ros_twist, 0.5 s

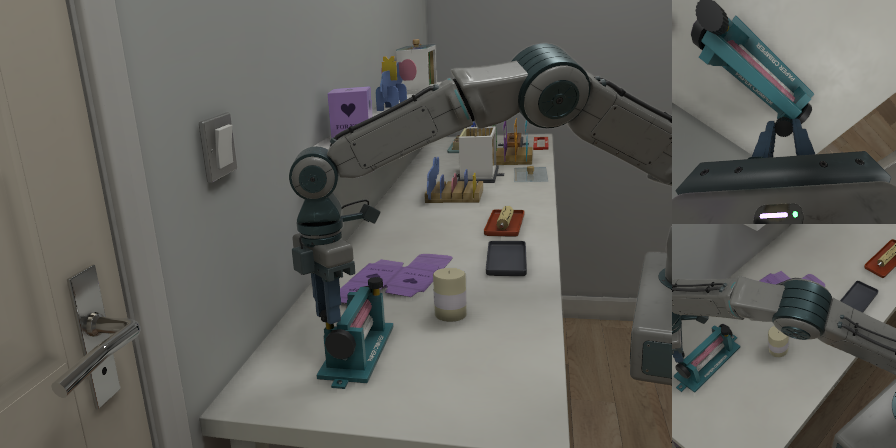R 599 373 106, 0 1 -100, -85 53 0, 24. Base. Camera 122 1201 543, 46 -84 -30, -89 -45 -8

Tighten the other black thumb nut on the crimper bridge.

twist: {linear: {x: -0.001, y: 0.001, z: 0.000}, angular: {x: 0.00, y: -0.01, z: -0.73}}
gripper: {position: 0.000}
cmd_vel: {linear: {x: 0.000, y: 0.000}, angular: {z: 0.000}}
